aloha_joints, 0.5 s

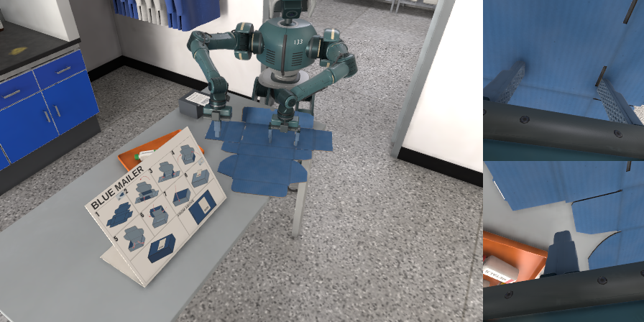R joints 111 29 -121 71 -73 68 -146, 610 -215 58, 21 1 -98, -3 100 0, 0. L joints 102 12 -113 67 -71 76 -128, 552 58 15, 1 0 -100, -2 100 0, 100. Torso joints 254. Base. Camera 1785 124 964, -74 -15 -66, -20 98 0
[1.785, 0.203, -1.973, 1.177, -1.237, 1.327, -2.231, 0.91, 1.929, 0.515, -2.110, 1.241, -1.273, 1.179, -2.544, 0.00, 0.254, 0.000, 0.000, 0.000]

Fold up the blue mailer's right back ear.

[1.761, 0.201, -1.984, 1.175, -1.241, 1.315, -2.240, 0.91, 1.866, 0.505, -2.116, 1.214, -1.297, 1.131, -2.550, 0.00, 0.253, 0.000, 0.000, 0.000]
